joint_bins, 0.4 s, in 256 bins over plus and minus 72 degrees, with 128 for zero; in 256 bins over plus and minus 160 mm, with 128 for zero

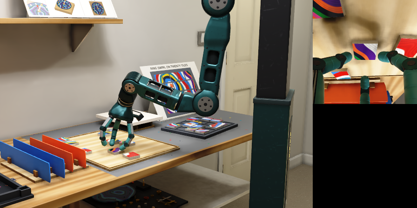R joints -14 0 112 -24 -87 -105, 438 81 46, 17 30 -94, -53 83 17, 56, tips 0 -36 152, 32 18 153, -32 18 152. Torso joints 719. Base. Camera -233 1374 479, 35 -92 -19, -93 -36 0

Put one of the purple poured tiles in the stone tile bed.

128 128 126 128 130 129 98 128 128 128 128 128 128 128 128 128 128 128 128 128
